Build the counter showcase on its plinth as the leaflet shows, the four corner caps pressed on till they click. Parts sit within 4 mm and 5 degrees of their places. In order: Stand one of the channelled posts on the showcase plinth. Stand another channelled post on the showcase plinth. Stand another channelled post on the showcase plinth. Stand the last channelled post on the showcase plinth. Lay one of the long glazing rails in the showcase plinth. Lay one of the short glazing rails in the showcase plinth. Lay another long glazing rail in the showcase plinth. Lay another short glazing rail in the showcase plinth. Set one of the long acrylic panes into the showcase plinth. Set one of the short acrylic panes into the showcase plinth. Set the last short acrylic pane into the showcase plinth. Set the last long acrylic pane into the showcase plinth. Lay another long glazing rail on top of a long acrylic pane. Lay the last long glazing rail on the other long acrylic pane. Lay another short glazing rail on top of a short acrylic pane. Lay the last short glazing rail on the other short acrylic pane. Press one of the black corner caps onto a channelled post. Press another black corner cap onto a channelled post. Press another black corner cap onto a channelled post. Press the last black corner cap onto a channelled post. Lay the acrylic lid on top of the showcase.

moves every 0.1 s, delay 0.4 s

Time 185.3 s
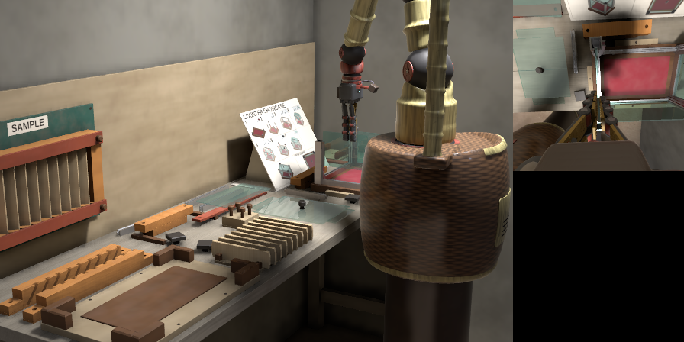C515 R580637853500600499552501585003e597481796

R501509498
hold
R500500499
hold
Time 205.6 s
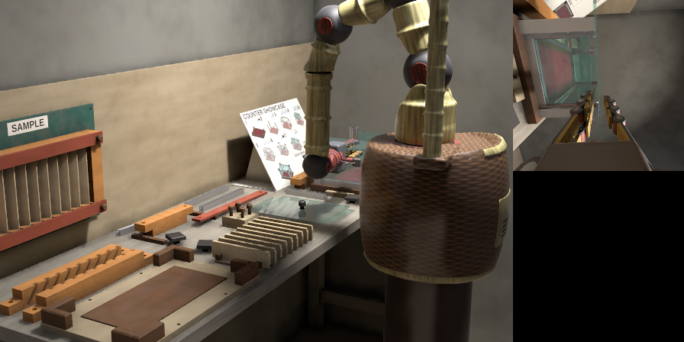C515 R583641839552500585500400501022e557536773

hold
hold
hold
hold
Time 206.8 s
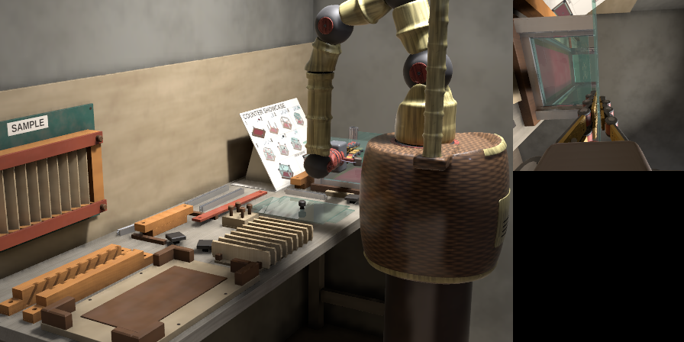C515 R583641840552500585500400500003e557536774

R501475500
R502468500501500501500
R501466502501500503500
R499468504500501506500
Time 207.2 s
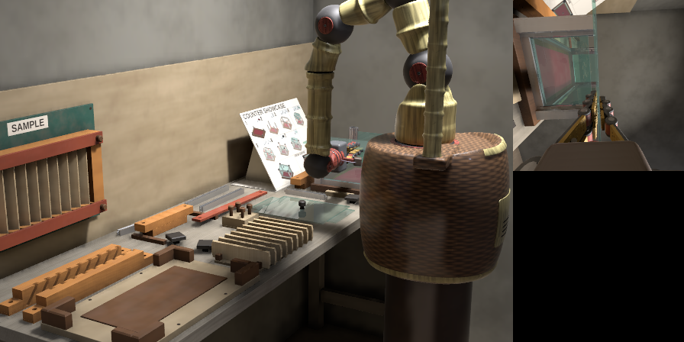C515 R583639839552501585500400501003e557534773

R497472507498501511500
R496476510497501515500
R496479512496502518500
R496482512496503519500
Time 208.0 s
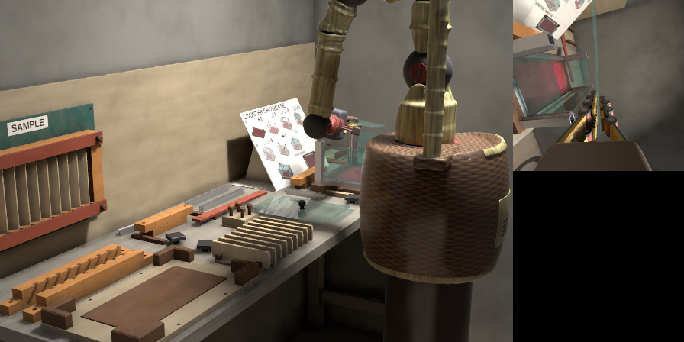C515 R581619845551519584524403507003e573504766

R496485511495506519500
R496486511495507519500
R496487512495507518500
R495487512495508518500
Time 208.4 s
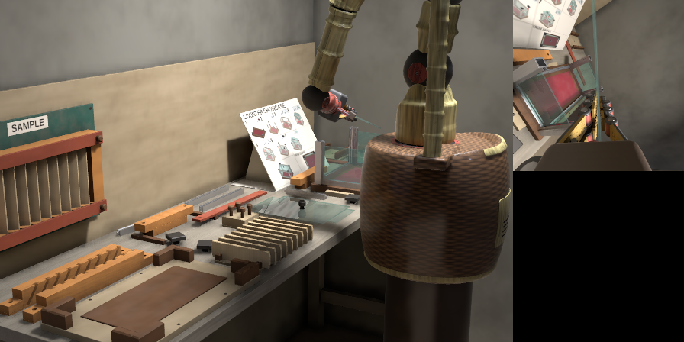C515 R579613850548538579550414511003e584492762

R496488512495508517500
R496488513494509517500
R496489513494509517500
R496489514494510516500
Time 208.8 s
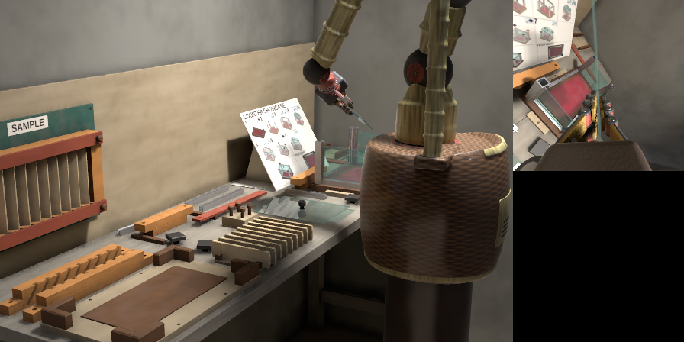C515 R577608855543558569574433510003e591485760

R496491514493510516500
R495492514493511515500
R495494515493512515500
R495495515493512514500
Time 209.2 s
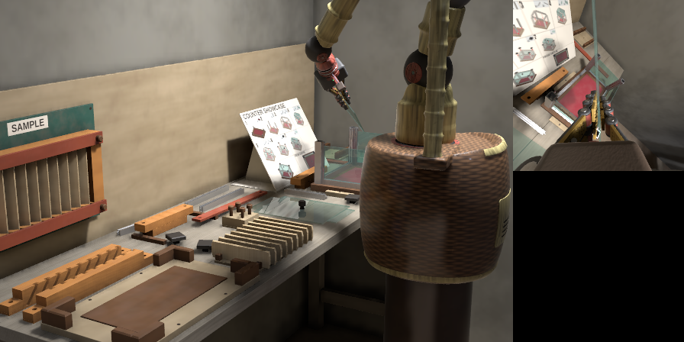C515 R575604861536574558589454504003e595479761

R496497516492512514500
R496498516492512513500
R496501515492513512500
R496503515492513512500
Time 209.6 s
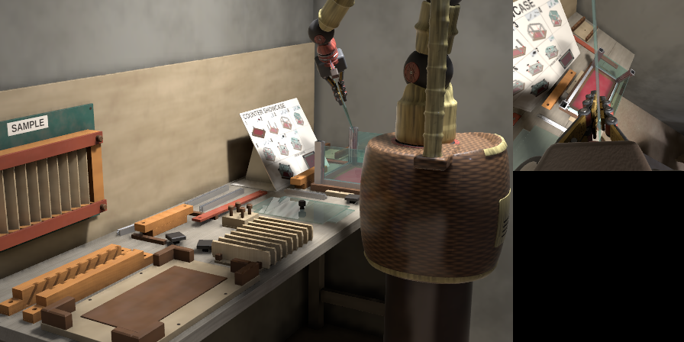C515 R573602867528585545596471494003e595476767

R496505515491513511500
R497506516491514511500
R497508516491514510500
R496509515490514510500
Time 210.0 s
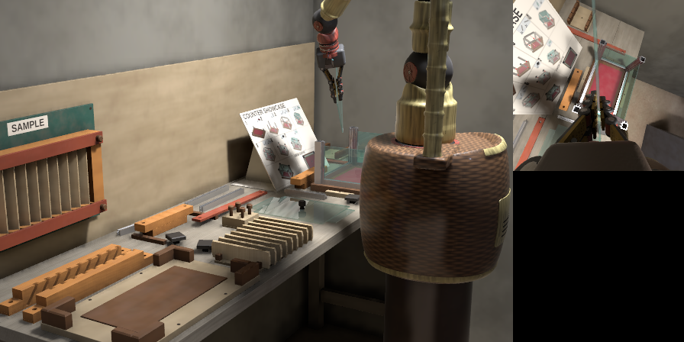C515 R570603875517595527597489477003e595477777

R496511514491513508500
R497512514492511507500
R498510510494508505500
R500507507497505503500
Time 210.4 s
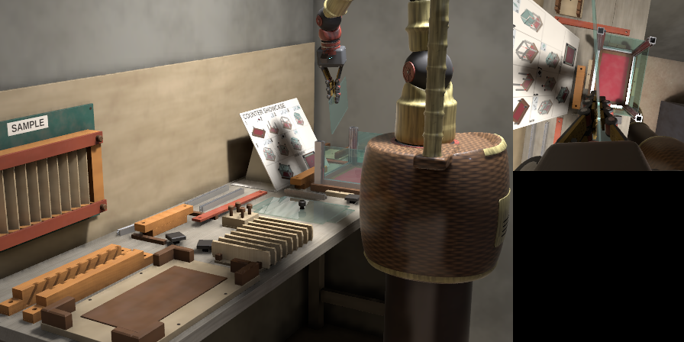C515 R569607882507599510591498459003e594482790

R500502502
hold
hold
R501498499500500500500
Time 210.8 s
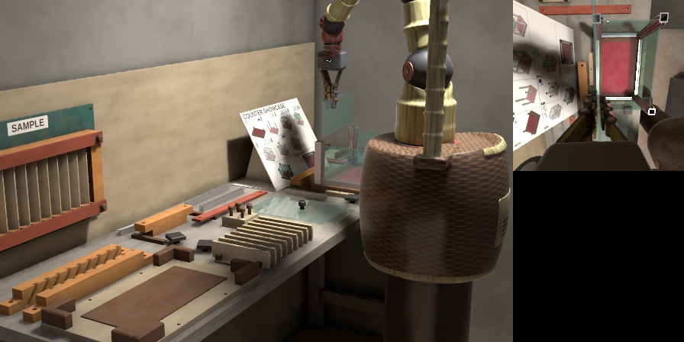C515 R568612887500600500586500449003e594489800

hold
hold
hold
hold
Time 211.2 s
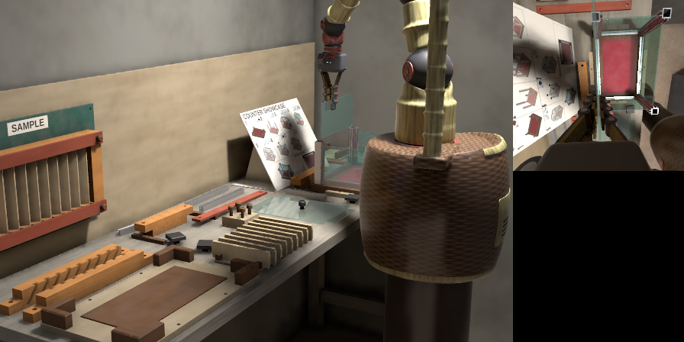C515 R568613887500600500585500448003e594489800

R500497496
R500496495
hold
hold
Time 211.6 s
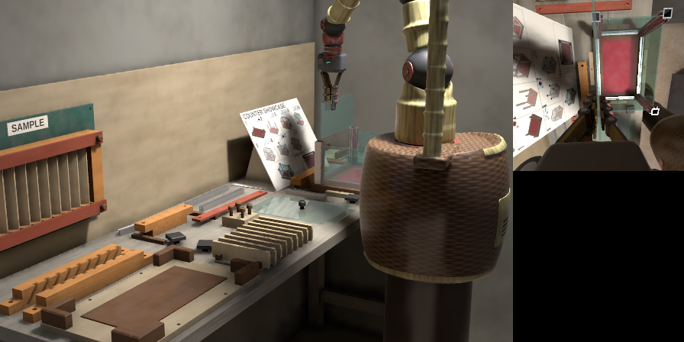C515 R568613888500600500585500448003e594489801

hold
hold
hold
hold
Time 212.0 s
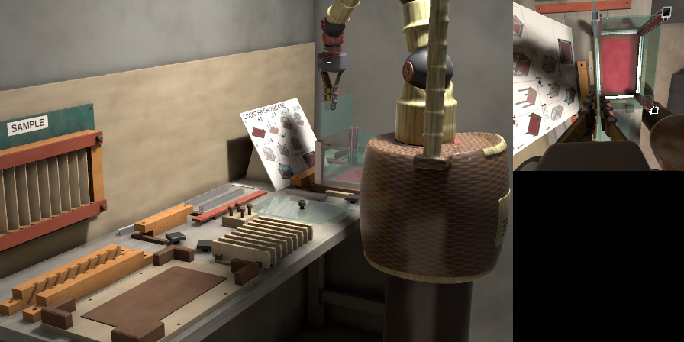C515 R568613887500600500585500448003e594489800

R500500499
R500502500
hold
R501500500
R501501499
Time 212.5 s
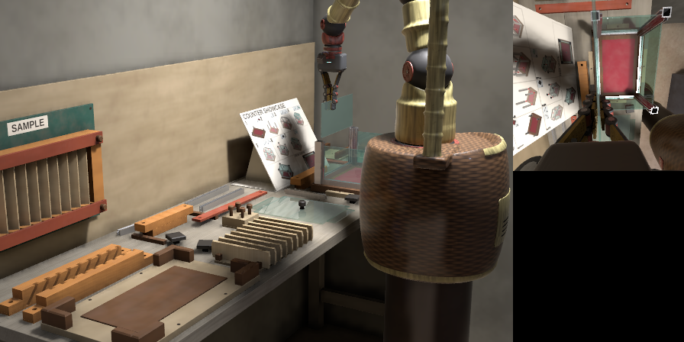C515 R568613887500600500585500448003e594489800

R501505498
R501507498
R501509498
R500514499
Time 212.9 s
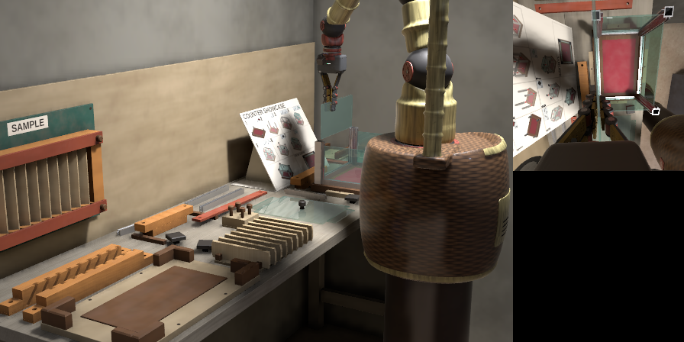C515 R567614888500600500585500448003e594490801

R500521498
R501527498
R501531498
R501532499
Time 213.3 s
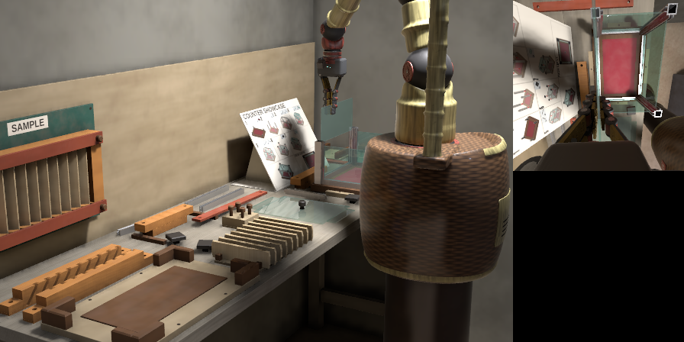C515 R568618888500600500585500448003e593492803

R500531499
R500530499
R501528498
R501522498
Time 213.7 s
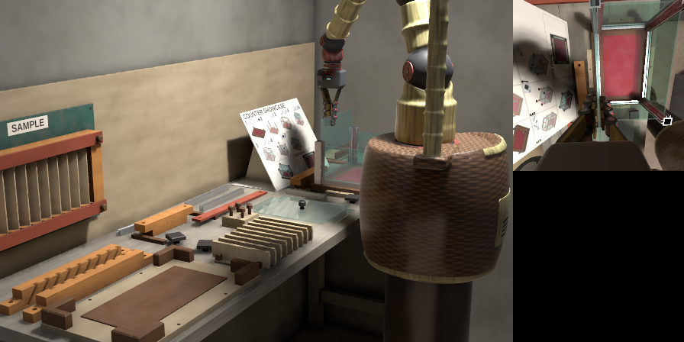C515 R567631888500600499585500448003e592498808

R501516499
R500511499
R501509499501500500500
R501504499
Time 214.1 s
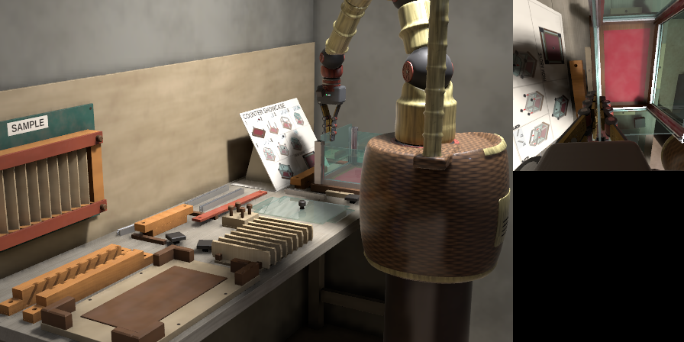C515 R567644888500600499585500448003e591505812

hold
hold
R501500499500500500512
R501499499
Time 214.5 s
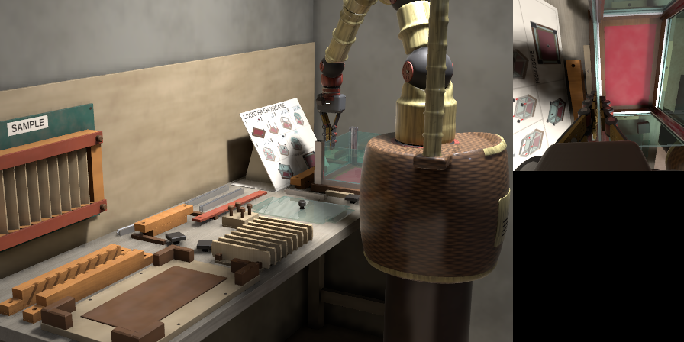C515 R567649888499600500585500448003e590507813

hold
hold
hold
hold
hold
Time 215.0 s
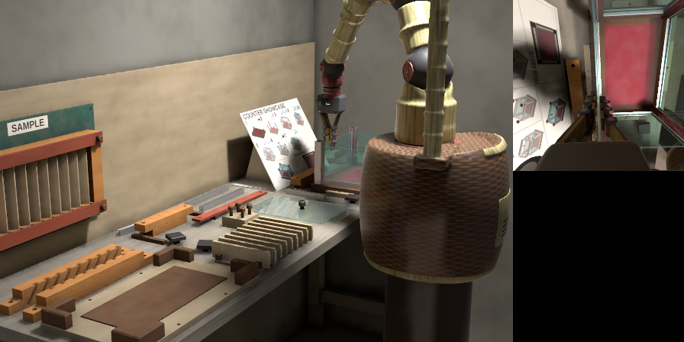C515 R567649888500600500585500448004e590507814

hold
hold
hold
R500498499
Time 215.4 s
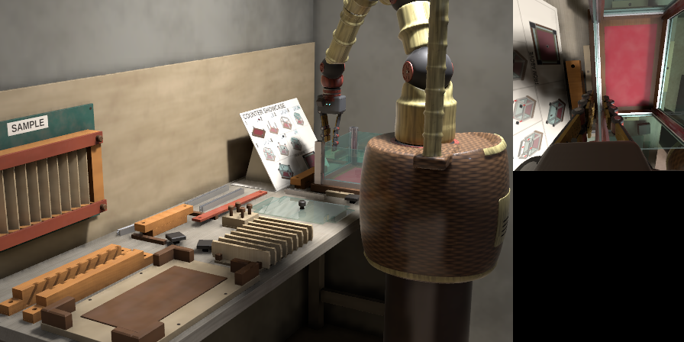C515 R568649888499600500585500448018e590507814

hold
R500498499
R500498499
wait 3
R500492499
R500485499
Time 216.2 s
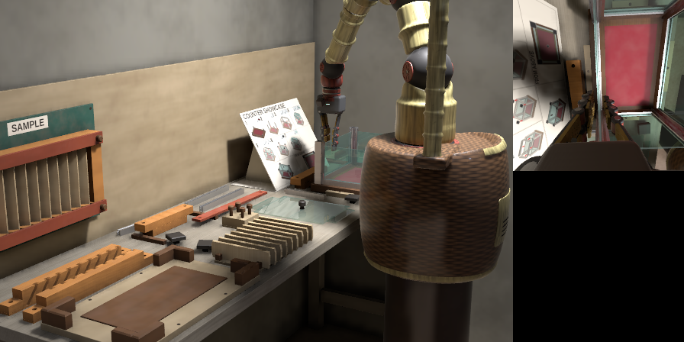C515 R567649888499600500585500448018e590507814

R501474499
R500468497
R496466496
R490470494
R480478491
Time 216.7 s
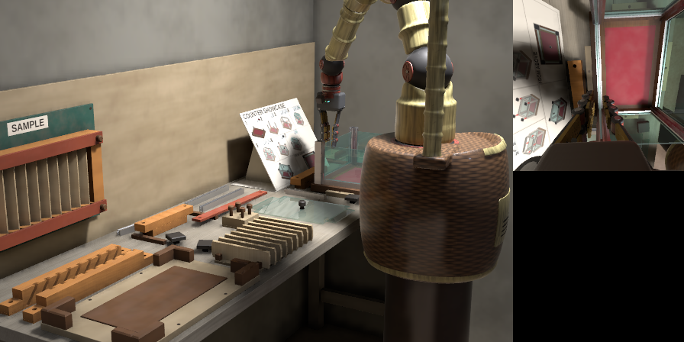C515 R567643888499600500585500448018e591504812

R469486487500500500503
R459493482501500500500
R453495479502500500505
R451498476502500499500
